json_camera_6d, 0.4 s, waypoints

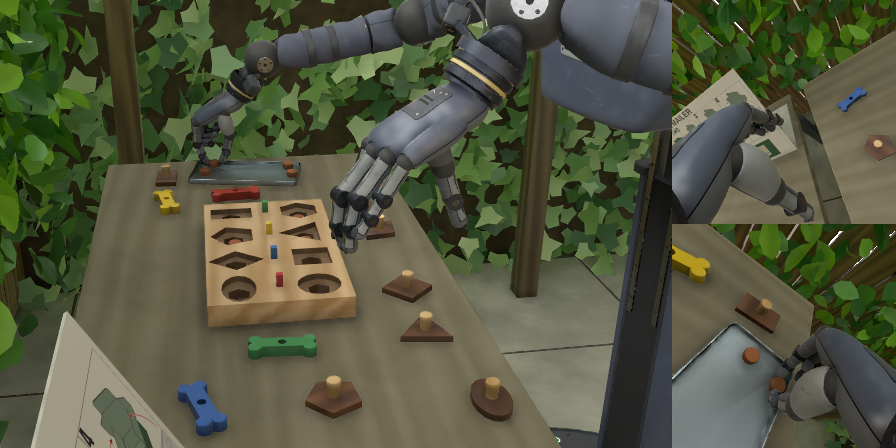R -245 -132 1720, 0 92 40, -100 2 -6, 8, tips 15 29 125, 15 61 126, 7 43 74, -9 40 66, -21 39 60. L 61 -1 804, -1 91 40, 95 -12 29, 96, tips 15 12 123, 21 -106 124, 4 -106 125, -13 -107 122, -28 -104 102. Base. Camera 594, 1 -92 -40
{"right": {"position": [-0.245, -0.132, 1.720], "rotation": [0.063, 0.401, -0.914, -0.998, 0.022, -0.059], "gripper": 0.008, "thumb": [0.015, 0.029, 0.125], "index": [0.015, 0.061, 0.126], "middle": [0.007, 0.043, 0.074], "ring": [-0.009, 0.040, 0.066], "little": [-0.021, 0.039, 0.060]}, "left": {"position": [0.061, -0.001, 0.804], "rotation": [-0.317, -0.384, 0.867, 0.948, -0.122, 0.292], "gripper": 0.096, "thumb": [0.015, 0.012, 0.123], "index": [0.021, -0.106, 0.124], "middle": [0.004, -0.106, 0.125], "ring": [-0.013, -0.107, 0.122], "little": [-0.028, -0.104, 0.102]}, "base": [0.000, 0.000, 0.000]}

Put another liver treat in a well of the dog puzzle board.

{"right": {"position": [-0.240, -0.149, 1.685], "rotation": [0.085, 0.400, -0.913, -0.996, 0.032, -0.079], "gripper": 0.000, "thumb": [0.016, 0.042, 0.121], "index": [0.018, 0.049, 0.122], "middle": [0.007, 0.043, 0.069], "ring": [-0.009, 0.040, 0.061], "little": [-0.020, 0.039, 0.057]}, "left": {"position": [0.061, -0.001, 0.804], "rotation": [-0.317, -0.384, 0.867, 0.948, -0.123, 0.292], "gripper": 0.096, "thumb": [0.015, 0.012, 0.123], "index": [0.021, -0.106, 0.124], "middle": [0.004, -0.106, 0.125], "ring": [-0.013, -0.107, 0.122], "little": [-0.028, -0.104, 0.102]}, "base": [0.000, 0.000, 0.000]}
